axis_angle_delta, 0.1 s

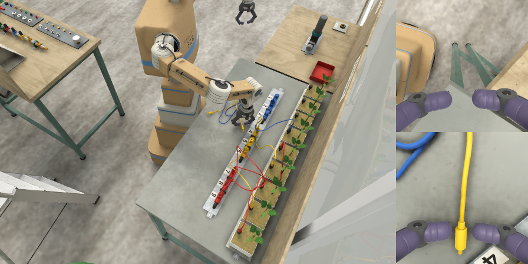R 428 -289 860, 0 0 -100, 93 36 0, 18, tips 0 -17 130, 0 17 130. L 360 331 1035, 7 0 -100, 94 34 6, 18, tips 0 18 130, 0 -17 131. Base. Camera 339 -1115 2083, -10 51 -85, 98 19 0

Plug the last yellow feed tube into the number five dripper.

right position: 0.0 0.0 -1.1; rotation: 0.26 -0.96 -0.08 0.2; gripper: 1.7; thumb: 0.0 -0.1 -0.1; index: 0.0 0.1 0.1
left position: 0.0 0.0 0.0; gripper: 1.8; thumb: 0.0 0.0 0.0; index: 0.0 0.0 0.0
base: 0.0 0.0 0.0
